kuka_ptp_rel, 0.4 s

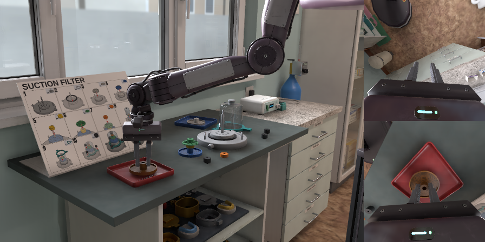R joints 9 -2 27 67 20 -74 57, 434 -386 39, 0 1 -100, 98 -22 0, 21. L joints -14 112 1 100 -71 18 106, 400 496 398, 0 0 -100, 0 100 0, 30. Torso joints 935. Base. Camera 612 653 438, -27 -93 -25, -96 27 1

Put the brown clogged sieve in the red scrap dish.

R: PTP_REL {A1 0.44, A2 -0.06, A3 0.76, A4 -1.77, A5 -0.57, A6 1.51, A7 -0.01}
R: GRIP(11.5)
L: PTP_REL {A1 0.24, A2 -0.05, A3 -0.10, A4 0.14, A5 -0.10, A6 -0.07, A7 0.04}
